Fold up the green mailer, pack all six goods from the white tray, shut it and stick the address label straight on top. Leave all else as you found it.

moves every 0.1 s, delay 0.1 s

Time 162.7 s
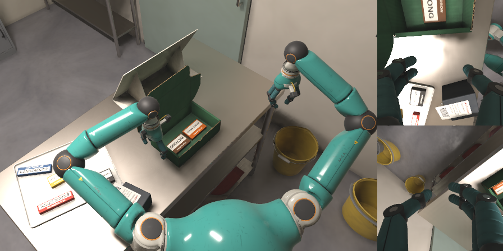C552 R585727448503600502401503484028t500477646i512522647m488522647e633702403 L463757412500600501562500422080t500549646i512452647m488452647e404719370

L443504479499507501500e473500445
L441505485499506501500e479501447
L440505490500506501500e485501451
L439505491500506501500e490499454
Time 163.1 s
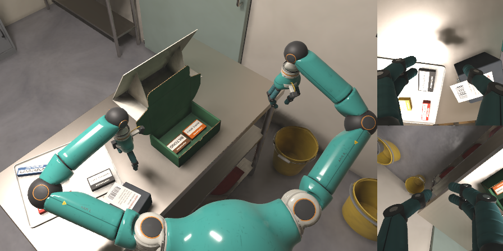C552 R585727448503600502401503484028t500477646i512522647m488522647e633702403 L438759405500600500555500416080t500549646i512452647m488452647e394719347

L441508490500506501500
L453523488500504501500
L466535487500503501500
L482526492
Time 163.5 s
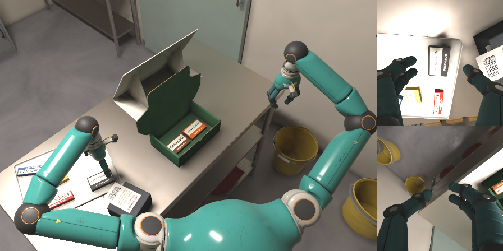C552 R585727448503600502401503484028t500477646i512522647m488522647e633701403 L417768400500600500549500413080t500549646i512452647m488452647e393718330

L495509497
hold
hold
L498518500t500499500
